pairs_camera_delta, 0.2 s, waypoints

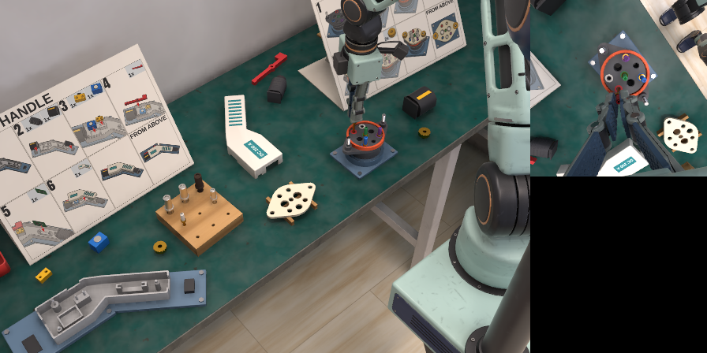R 197 -141 1405, 4 65 76, 24 73 -64, 6. Base. Camera 1116, -4 -65 -76

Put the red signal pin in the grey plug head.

position x=+0 y=+2 z=+2 grip=-6 | base forward=+0 left=+0 turn_left=+0.0
